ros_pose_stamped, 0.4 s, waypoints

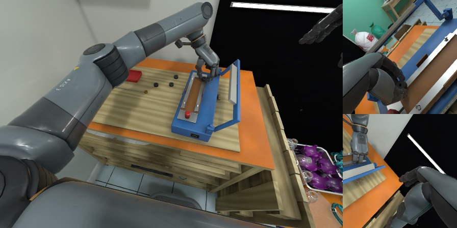R 523 -304 320, 0 0 -100, 97 26 0, 96, tips 17 -13 122, 29 106 123, 6 107 125, -18 107 121. L 630 -37 112, 0 0 -100, 36 93 0, 16, tips 16 -30 123, 25 -64 124, 6 -62 124, -13 -40 63. Base. Camera 123 14 482, 59 12 -80, 19 -98 0
right_pose: {position: {x: 0.5226, y: -0.3038, z: 0.3199}, orientation: {x: -0.609, y: -0.793, z: 0.002, w: 0.000}}
right_gripper: {position: 0.0960}
right_thumb: {thumb_x: 0.0169, thumb_y: -0.0128, thumb_z: 0.1219}
right_index: {index_x: 0.0291, index_y: 0.1060, index_z: 0.1235}
right_middle: {middle_x: 0.0056, middle_y: 0.1070, middle_z: 0.1246}
right_ring: {ring_x: -0.0180, ring_y: 0.1069, ring_z: 0.1211}
left_pose: {position: {x: 0.6304, y: -0.0375, z: 0.1125}, orientation: {x: 0.181, y: 0.983, z: 0.001, w: 0.000}}
left_gripper: {position: 0.0160}
left_thumb: {thumb_x: 0.0162, thumb_y: -0.0305, thumb_z: 0.1233}
left_index: {index_x: 0.0250, index_y: -0.0635, index_z: 0.1243}
left_middle: {middle_x: 0.0056, middle_y: -0.0624, middle_z: 0.1238}
left_ring: {ring_x: -0.0132, ring_y: -0.0401, ring_z: 0.0627}
base: {forward: 0.0000, left: 0.0000, turn_left: 0.000}

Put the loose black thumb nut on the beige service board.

right_pose: {position: {x: 0.5223, y: -0.3034, z: 0.3201}, orientation: {x: -0.609, y: -0.793, z: 0.002, w: 0.000}}
right_thumb: {thumb_x: 0.0168, thumb_y: -0.0127, thumb_z: 0.1219}
right_index: {index_x: 0.0291, index_y: 0.1059, index_z: 0.1235}
right_ring: {ring_x: -0.0180, ring_y: 0.1068, ring_z: 0.1211}
left_pose: {position: {x: 0.6294, y: -0.0391, z: 0.1130}, orientation: {x: -0.176, y: 0.984, z: 0.002, w: 0.000}}
left_gripper: {position: 0.0014}
left_thumb: {thumb_x: 0.0188, thumb_y: -0.0501, thumb_z: 0.1170}
left_index: {index_x: 0.0240, index_y: -0.0547, index_z: 0.1216}
left_middle: {middle_x: 0.0056, middle_y: -0.0552, middle_z: 0.1208}
left_ring: {ring_x: -0.0132, ring_y: -0.0406, ring_z: 0.0582}
